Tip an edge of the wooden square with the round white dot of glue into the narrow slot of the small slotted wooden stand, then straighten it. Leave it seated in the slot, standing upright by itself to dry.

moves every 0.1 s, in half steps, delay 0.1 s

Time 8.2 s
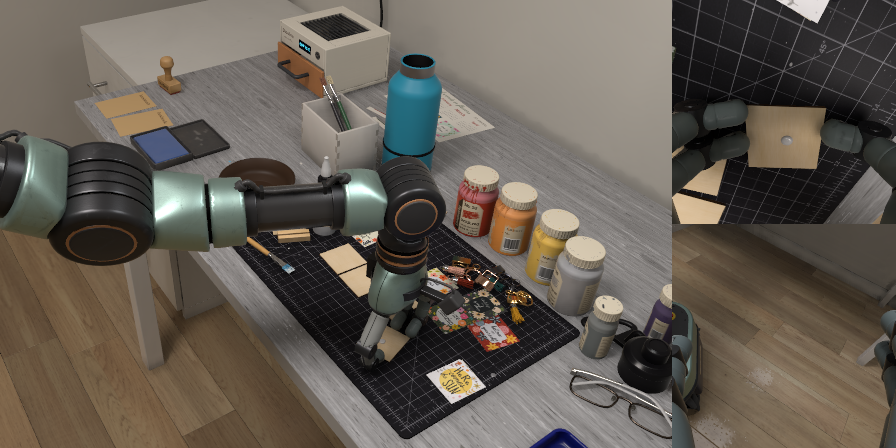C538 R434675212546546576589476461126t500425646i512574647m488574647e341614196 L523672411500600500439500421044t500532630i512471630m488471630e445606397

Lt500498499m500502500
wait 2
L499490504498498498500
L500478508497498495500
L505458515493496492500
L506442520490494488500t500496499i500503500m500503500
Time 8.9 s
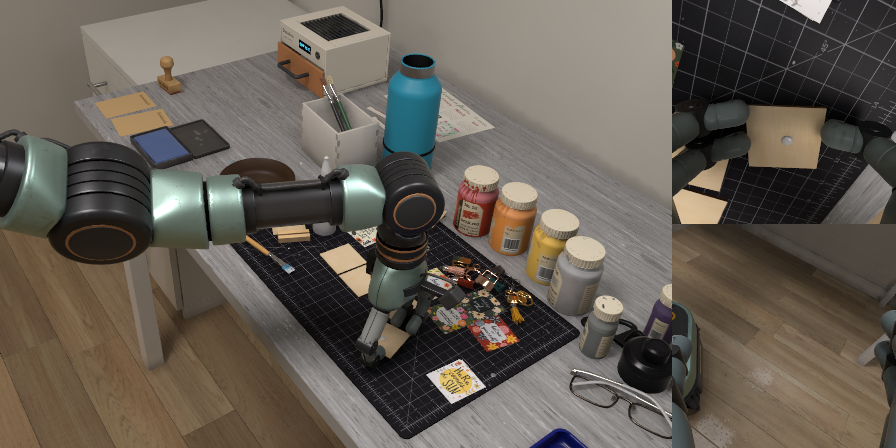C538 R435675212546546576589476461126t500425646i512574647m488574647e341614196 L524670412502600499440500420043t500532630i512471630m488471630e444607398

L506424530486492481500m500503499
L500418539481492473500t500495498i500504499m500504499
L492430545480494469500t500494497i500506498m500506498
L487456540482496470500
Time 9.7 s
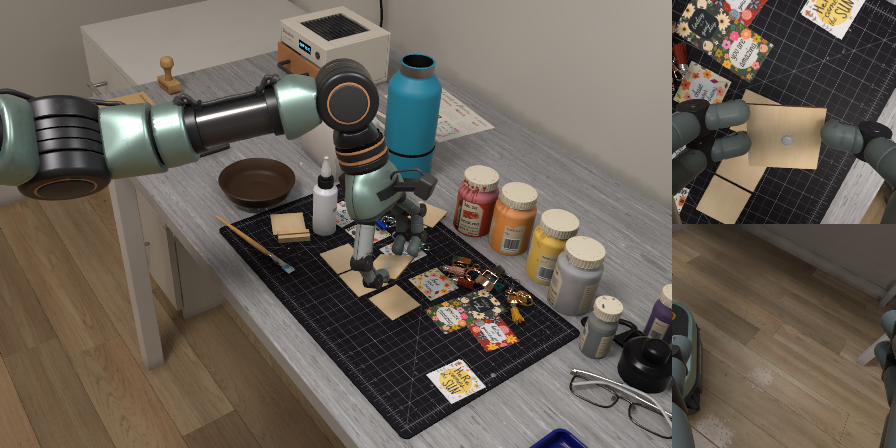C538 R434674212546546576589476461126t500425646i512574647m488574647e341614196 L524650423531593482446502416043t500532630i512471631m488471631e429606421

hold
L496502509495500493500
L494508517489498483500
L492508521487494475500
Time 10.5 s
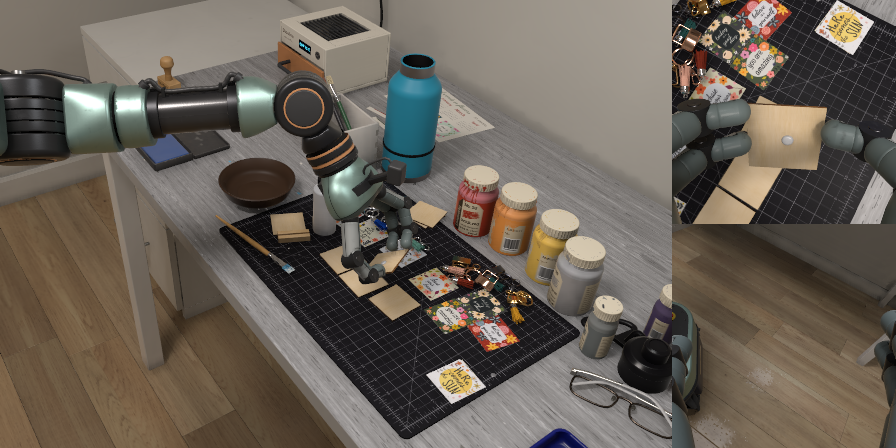C538 R434674212546546576589476461126t500425646i512574647m488574647e341614196 L523650429555579474453504412043t500532630i512472631m488472631e410601436

L490498520489482467500
L490500518493480468500
L490502518494480468500
L488502516497482467500
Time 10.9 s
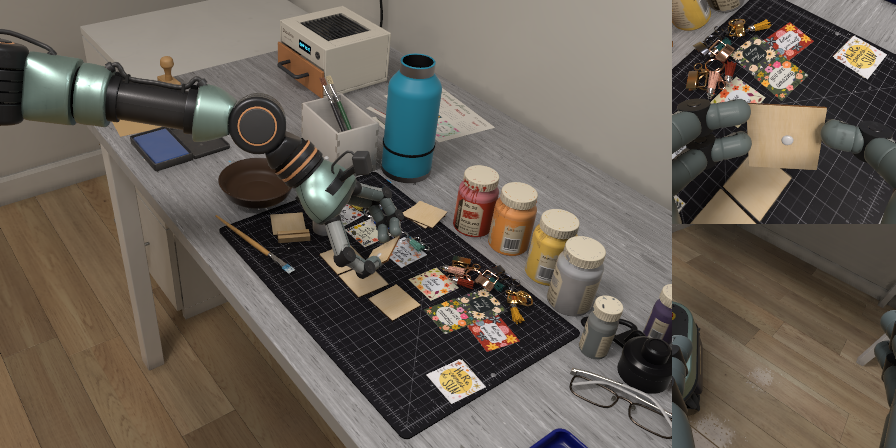C538 R434674212546546576589476461126t500425646i512574647m488574647e341614196 L522650433575562477466507406043t500532630i512472631m488472631e400594443

L486504516499480467500
L484504517499480467500
L480502516499480467500
L478500516499478467500
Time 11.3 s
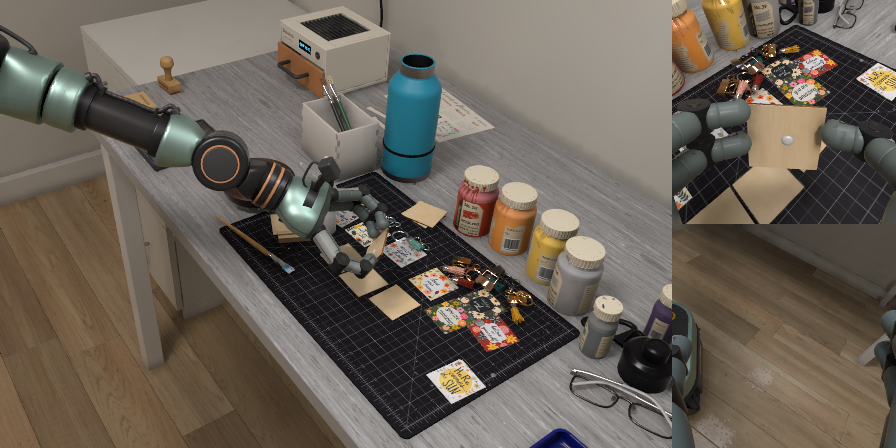C538 R434674212546546576589476461126t500425646i512574647m488574647e341614196 L520651436589544487481511403043t500532630i512472631m488472631e395593444

L477498513498478469500
L474498515500476471500
L474498515500474473500
L474500515497470475500
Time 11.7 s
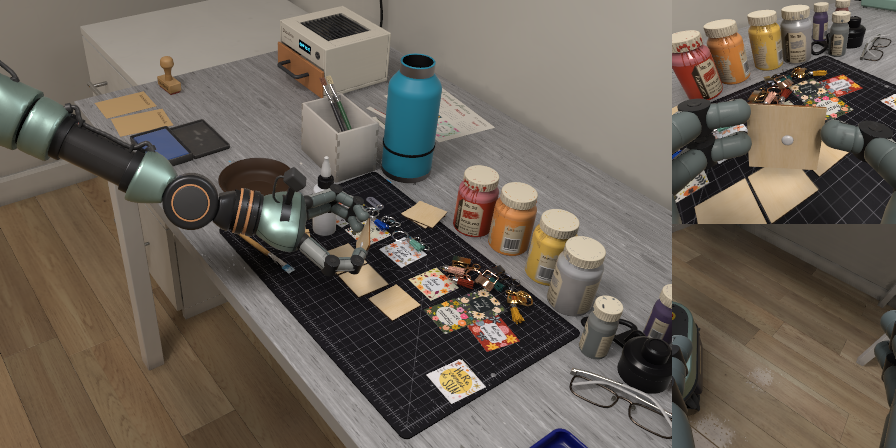C538 R434674212546546576589476461126t500425646i512574647m488574647e341614196 L515651440597522503500513401043t500532630i512472631m488472631e388599442

L476498515497468477500
L476498515498468481500
L476500515497466487500
L478500518494464489500
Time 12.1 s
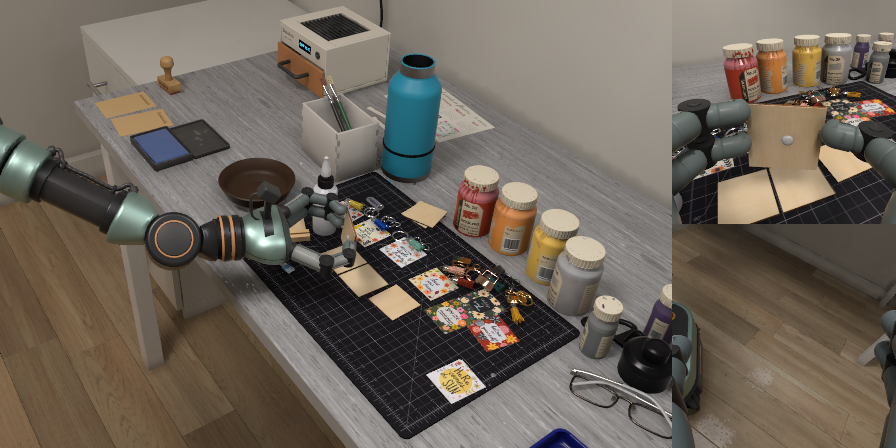C538 R434674212546546576589476461126t500425646i512574647m488574647e341614196 L509651445596505528528509404043t500532630i512472631m488472631e383612434

L477500520496464491500
L478498518497464495500
L476498517494462499500
L476496517494462499500
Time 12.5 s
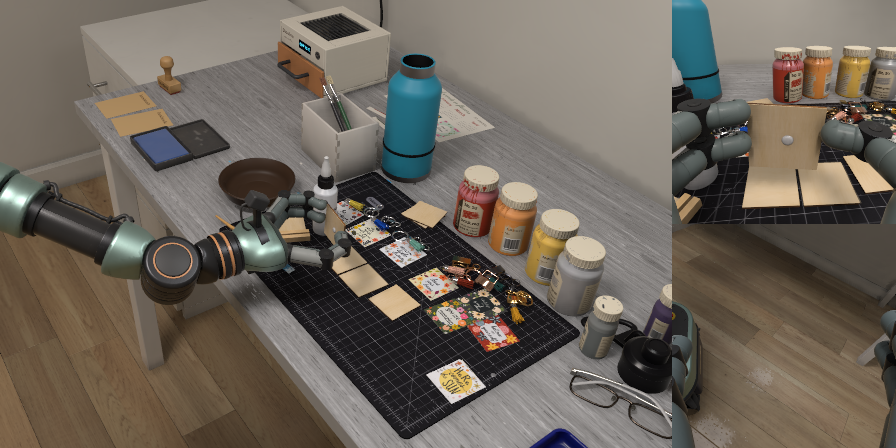C538 R434674212546546576589476461126t500425646i512574647m488574647e341614196 L504651449584502554554503416043t500532630i512472631m488472631e382619427

L478496518496462501500
L478494518496462501500
L478494516496462501500
L478494516496464501500
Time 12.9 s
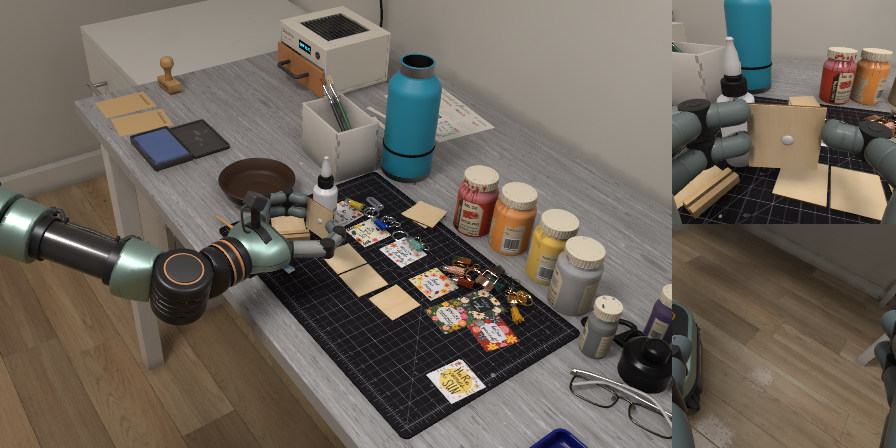C538 R434675212546546576589476461126t500425646i512574647m488574647e341614196 L499650454566505575575501434043t500532630i512472631m488472631e386625421

L478494516494464501500t500494498i500506497m500505499
L478496516494462499500
L482498517494462499500
L484500517494462501500
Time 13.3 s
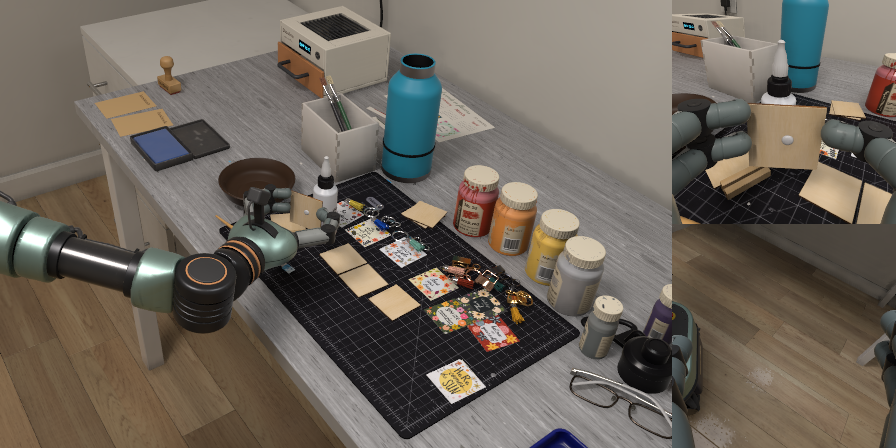C538 R434675212546546576589476461126t500425646i512574647m488574647e341614196 L494650457543509590590499457043t500532630i512472631m488472631e393629415

L484504517494462501500
L484508517494462501500
L485512515492462500500
L485516515492464500500
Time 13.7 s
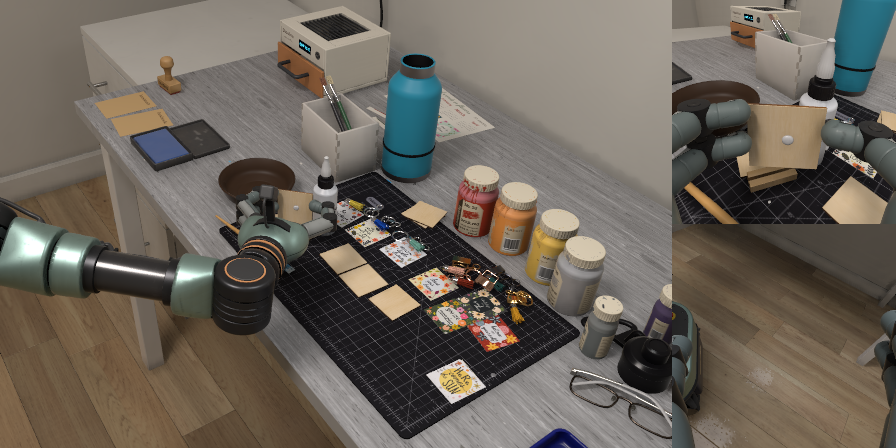C538 R434675212546546576589476461126t500425646i512574647m488574647e341614196 L491651461519513597598498481043t500532630i512472631m488472631e401630410

L487518514491464502500
L488516510493470503500
L491512506493476503500
L491508502496484501500
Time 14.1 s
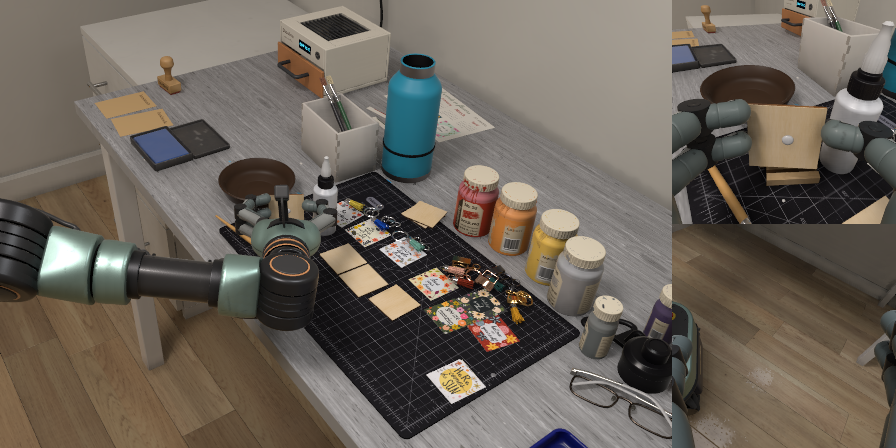C538 R434675212546546576589476461126t500425646i512574647m488574647e341614196 L487655464491519598600499509043t500532630i512472631m488472631e415628404

L496502501
L496500501498498500500
L498498502
hold
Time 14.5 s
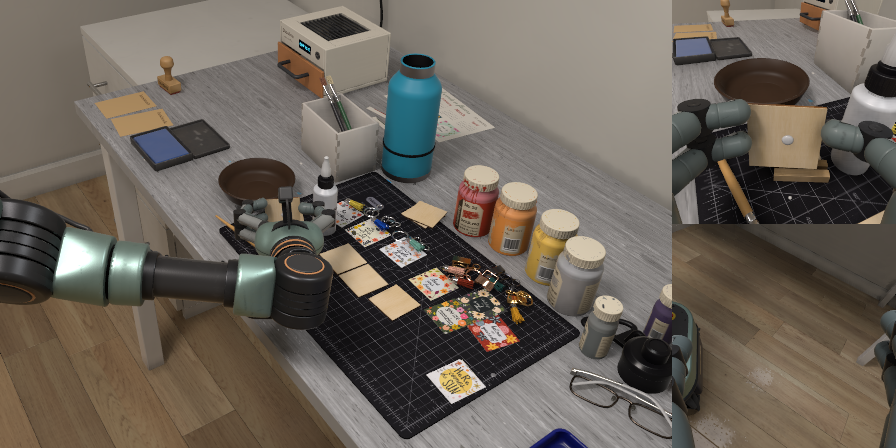C538 R434675212546546576589476461126t500425646i512574647m488574647e341614196 L486656464486521597599500514043t500532630i512472631m488472631e416628403

hold
hold
L496510507502498500500
L495520513504498501500
L496516511502498500500
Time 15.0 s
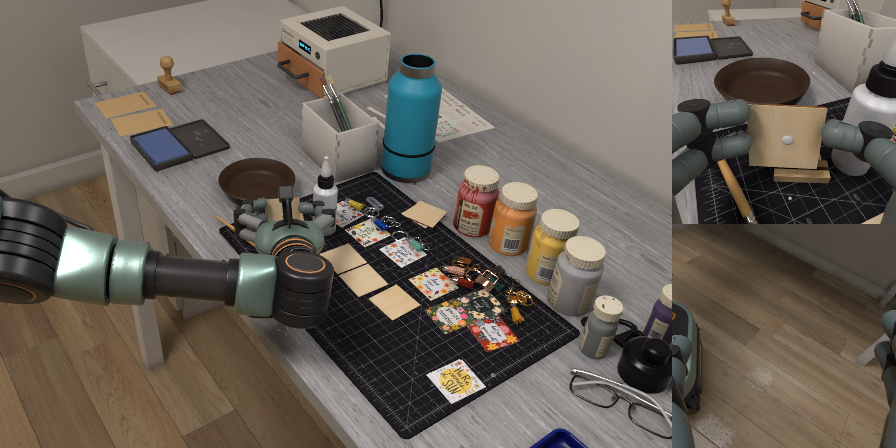C538 R434675212546546576589476461126t500425646i512574647m488574647e341614196 L486658465485520597599500515043t500532630i512472631m488472631e418627402

L497508505
L499504504
L497502503
L498500502
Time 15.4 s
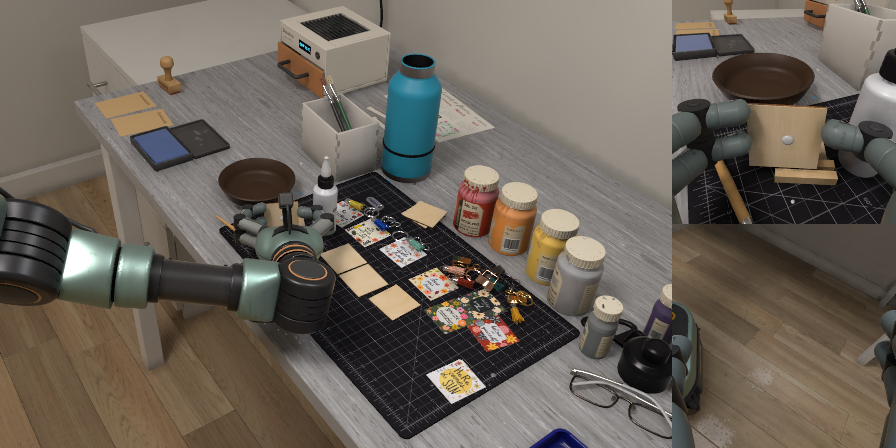C538 R434675212546546576589476461126t500425646i512574647m488574647e341614196 L486660466484519597599500516043t500532630i512472631m488472631e419627402

hold
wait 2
L500500502
L499502504
L497504503
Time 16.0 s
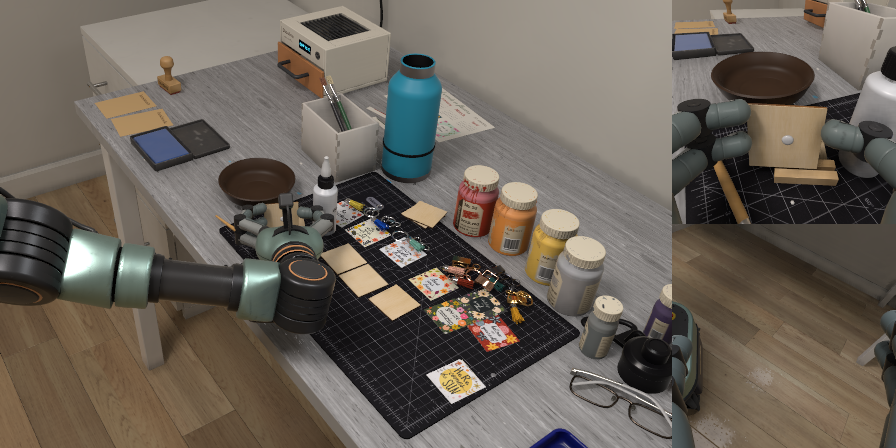C538 R434675212546546576589476461126t500425646i512574647m488574647e341614196 L486661467484519597599500516043t500532630i512472631m488472631e419627402

hold
L498502502
hold
L498500502
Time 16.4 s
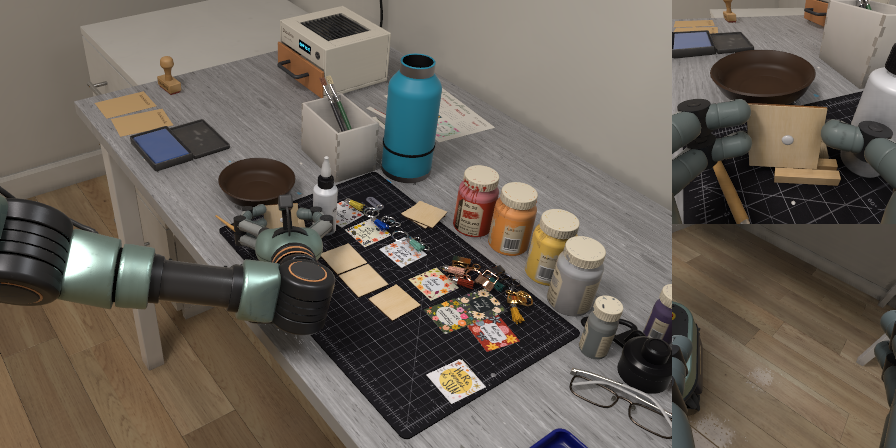C538 R434675212546546576589476461126t500425646i512574647m488574647e341614196 L486661467484519597599500516043t500532630i512472631m488472631e419627402

hold
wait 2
L500498500508500500500
L503500497514500501500
L505502495516500501500
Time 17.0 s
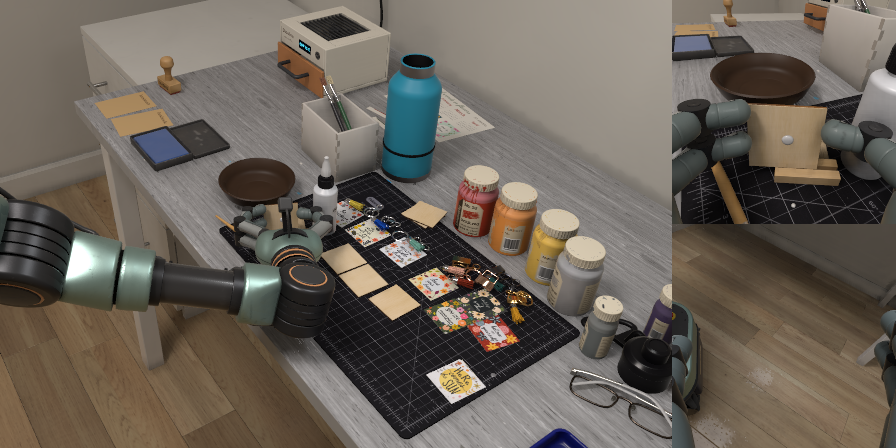C538 R434674212546546576589476461126t500425646i512574647m488574647e341614196 L486661467484515598599500516043t500532630i512472631m488472631e419627401

L508500493516500503500
L509500494516500503500
L511502494514502501500
L511500496508502500500
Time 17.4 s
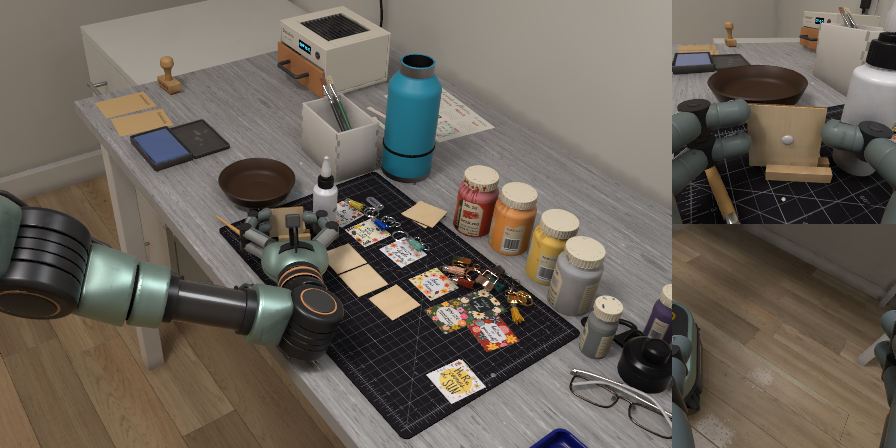C538 R434675212546546576589476461126t500425646i512574647m488574647e341614196 L488662466484504599599500516043t500532630i512472631m488472631e425626396

L511498496504500501500
L506500499
L503500505
hold
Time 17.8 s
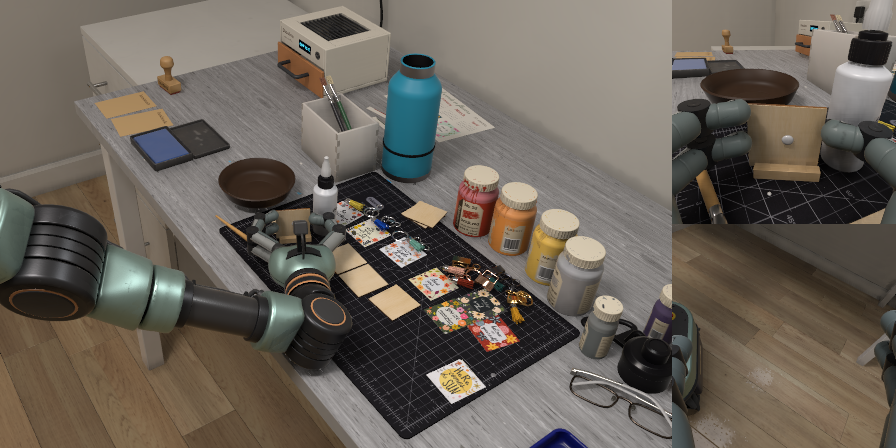C538 R434675212546546576589476461126t500425646i512574647m488574647e341614196 L490662465485500599599500515043t500532630i512472631m488472631e432622393

L499500504
hold
hold
hold
hold
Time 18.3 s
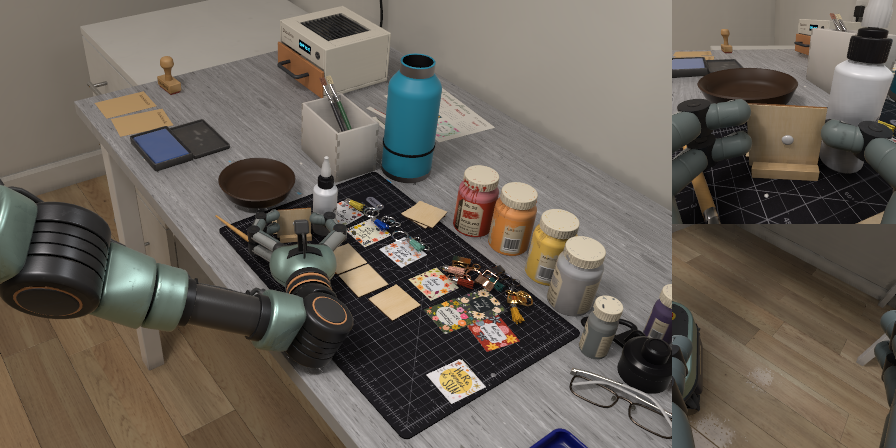C538 R434675212546546576589476461126t500425646i512574647m488574647e341614196 L490662466485500599599500515043t500533630i512472631m488472631e432622393

Lt500497499i500503499m500503499
Lt500501500i500501500m500501500
L498498500t500501502i500498500m500498500
Lt500502503i500497500m500497500
Lt500502503i500494502m500494502
Lt500501500
Li500497501m500497501
hold
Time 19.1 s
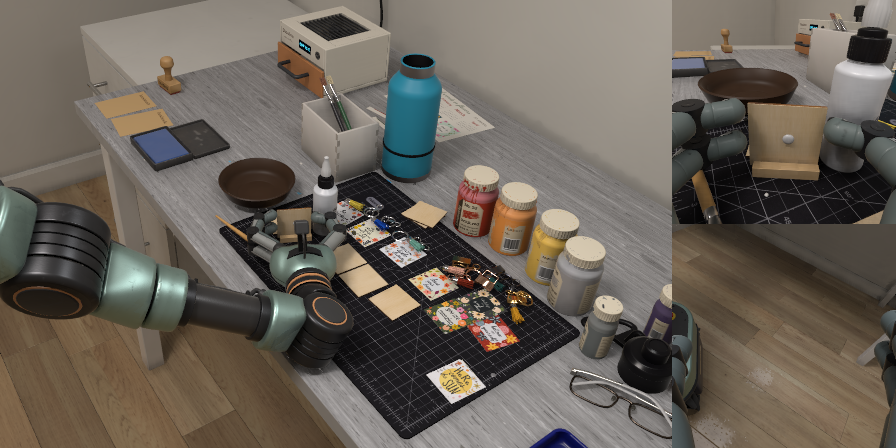C538 R434675212546546576589476461126t500425646i512574647m488574647e341614196 L490662466485500599599500515050t500534632i512467633m488467633e432622393

hold
L498498498
L499498496
L499498496
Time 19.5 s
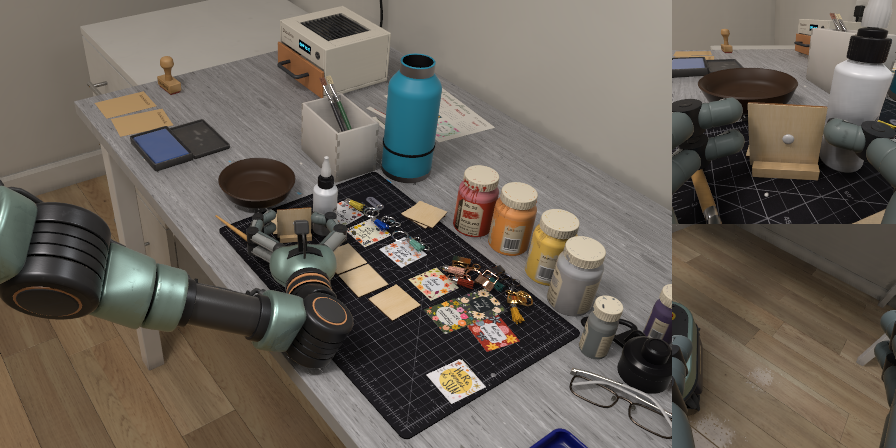C538 R434675212546546576589476461126t500425646i512574647m488574647e341614196 L491662465485501599599500515051t500534631i512466632m488466632e432622393

L499498494498500500500
L500498492494500499500
L501494488486500497500
L499490484480500496500
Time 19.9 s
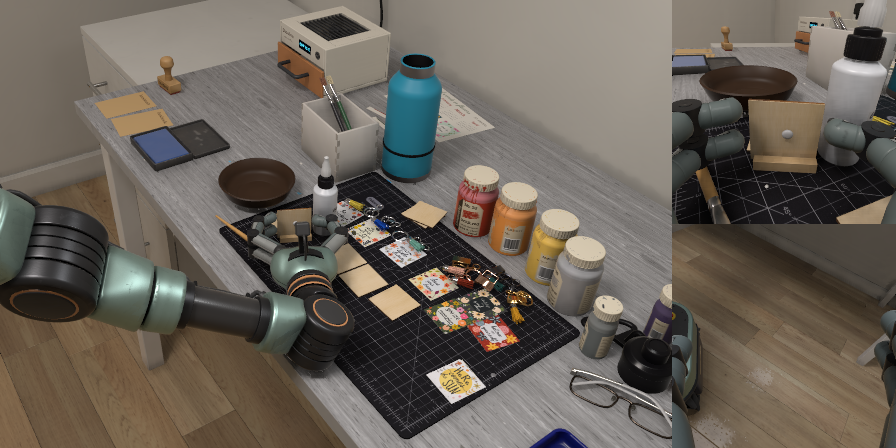C538 R434675212546546576589476461126t500425646i512574647m488574647e341614196 L491662463485504599599500515051t500534631i512466632m488466632e429624393

L501484478476500497500
L502476472474500497500
L503468468472500496500
L503460466470500496500
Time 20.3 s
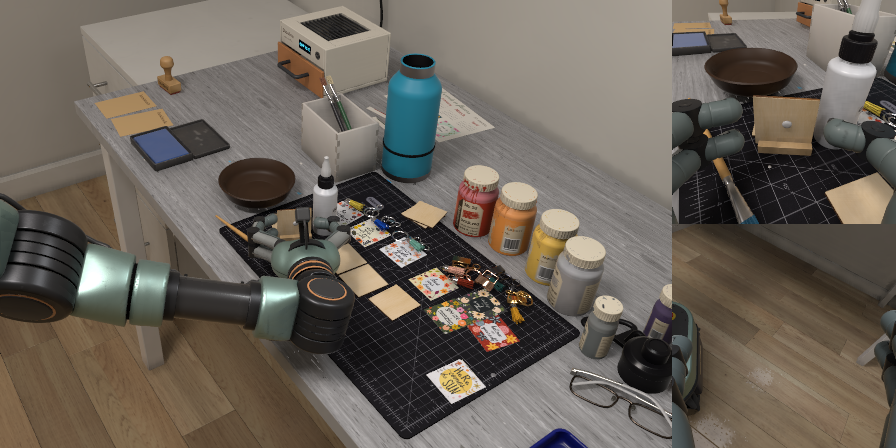C538 R434675212546546576589476461126t500425646i512574647m488574647e341614196 L492659458485523596599500515051t500534631i512466632m488466632e422627397

L504452462472500496500
L503444458480500498500
L502440460488498499500
L503446468
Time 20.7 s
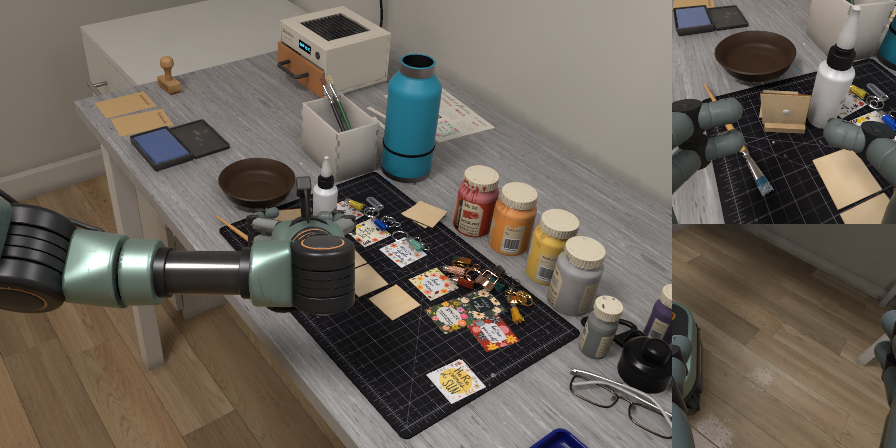C538 R434675212546546576589476461126t500425646i512574647m488574647e341614196 L493648449486540591599500515051t500534631i512466632m488466632e422627399

L503464478
L500484492
L498496500
hold
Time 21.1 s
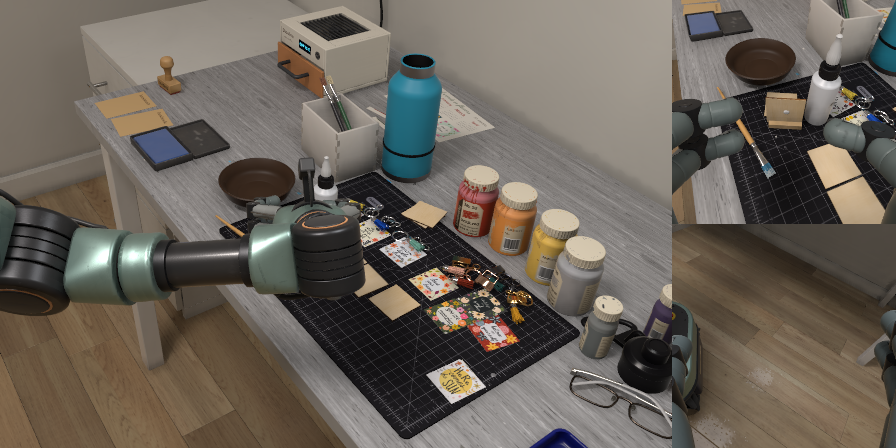C538 R434675212546546576589476461126t500425646i512574647m488574647e341614196 L493642445486541590599501516051t500534631i512466632m488466632e423627398

hold
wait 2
L500498500
hold
hold
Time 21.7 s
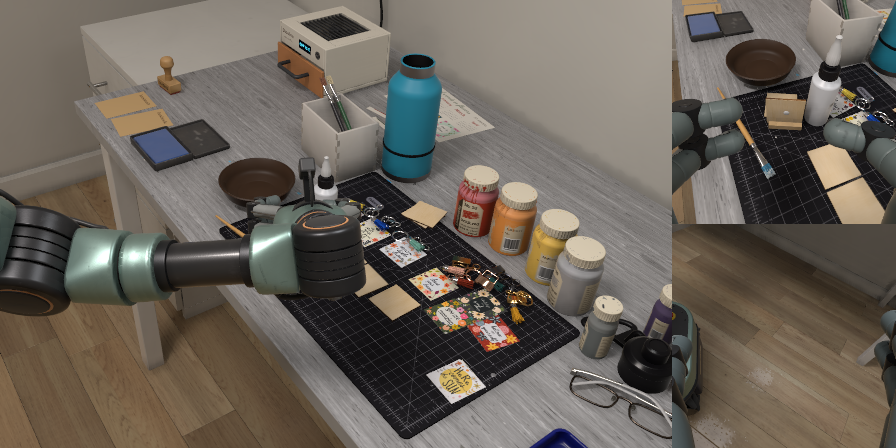C538 R434675212546546576589476461126t500425646i512574647m488574647e341614196 L493642445485541590599501516051t500534631i512466632m488466632e423627398

hold
hold
hold
hold
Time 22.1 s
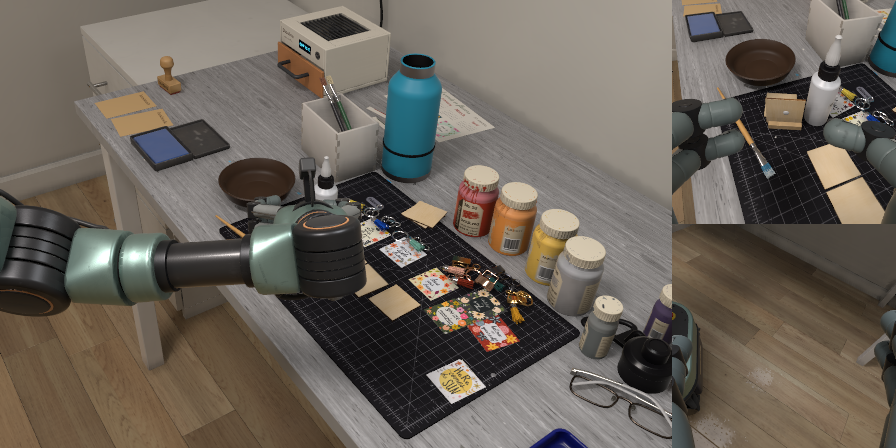C538 R434675212546546576589476461126t500425646i512574647m488574647e341614196 L493642445485541590599501516051t500534631i512466632m488466632e423626398

hold
hold
hold
hold
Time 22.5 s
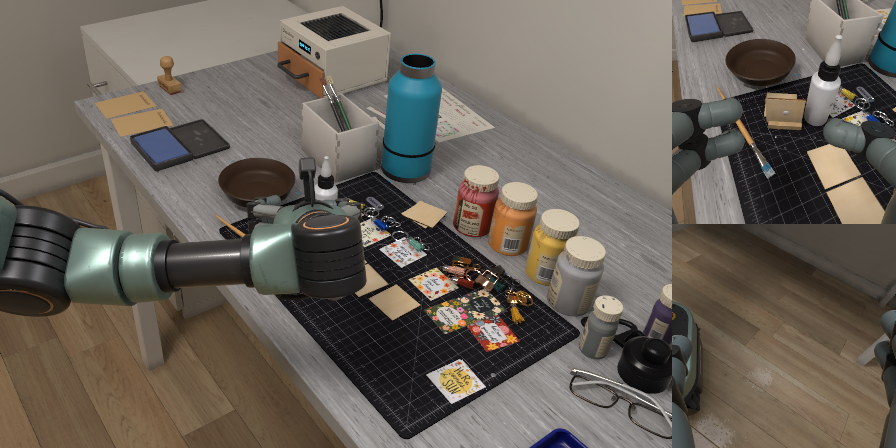C538 R434675212546546576589476461126t500425646i512574647m488574647e341614196 L493642445485541590599501516051t500534631i512466632m488466632e423626398

done
